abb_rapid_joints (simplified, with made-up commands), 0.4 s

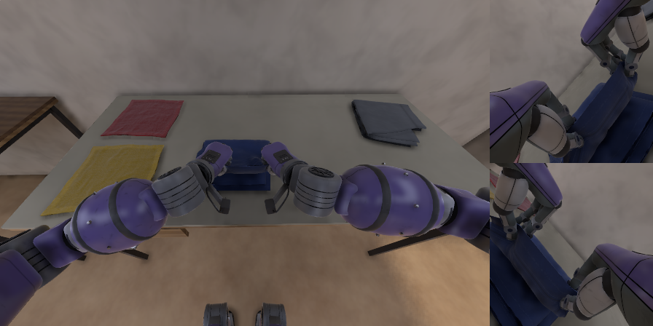R joints 80 48 -81 134 0 -72 66, 478 -71 869, 41 0 -91, 85 38 38, 0, tips 17 39 124, 22 54 127, 3 48 126, -13 47 122. L joints 59 40 -58 134 -1 -74 48, 477 62 869, 41 0 -91, -85 37 -38, 0, tips 18 -37 124, 23 -54 127, 4 -50 127, -13 -47 121. Torso joints 391. Base. Head 0 52. Camera 175 0 1263, 62 0 -78, 0 -100 0
T_ROB_R: MoveAbsJ [80.5,48.5,-81.0,133.9,0.1,-71.9,66.0], v10, fine, tool0;
T_ROB_R: g_MoveTo 0.0;
T_ROB_R: Set_thumb [17.2,39.3,123.6];
T_ROB_R: Set_index [21.8,53.9,126.7];
T_ROB_R: Set_middle [3.3,47.8,126.0];
T_ROB_R: Set_ring [-12.9,46.6,122.0];
T_ROB_L: MoveAbsJ [59.2,40.4,-57.7,133.6,-0.9,-74.0,47.8], v10, fine, tool0;
T_ROB_L: g_MoveTo 0.0;
T_ROB_L: Set_thumb [18.1,-37.4,124.3];
T_ROB_L: Set_index [22.5,-54.1,126.8];
T_ROB_L: Set_middle [4.0,-49.7,126.6];
T_ROB_L: Set_ring [-12.6,-46.8,121.4];
Set_torso [390.7];
Set_base [0.0,0.0,0.0];
Set_head [0.1,51.6];

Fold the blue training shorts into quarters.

T_ROB_R: MoveAbsJ [72.4,49.0,-84.7,134.9,-17.1,-71.8,69.9], v100, fine, tool0;
T_ROB_R: Set_thumb [21.0,77.1,102.4];
T_ROB_R: Set_index [18.1,23.8,111.4];
T_ROB_R: Set_middle [5.9,34.6,117.8];
T_ROB_R: Set_ring [-12.9,46.5,121.9];
T_ROB_L: MoveAbsJ [51.7,42.2,-62.1,134.5,-17.0,-69.2,52.9], v100, fine, tool0;
T_ROB_L: Set_thumb [21.3,-78.3,101.2];
T_ROB_L: Set_index [17.9,-23.3,111.0];
T_ROB_L: Set_middle [5.5,-34.7,118.2];
T_ROB_L: Set_ring [-12.6,-47.0,121.1];
Set_base [0.1,0.0,0.0];
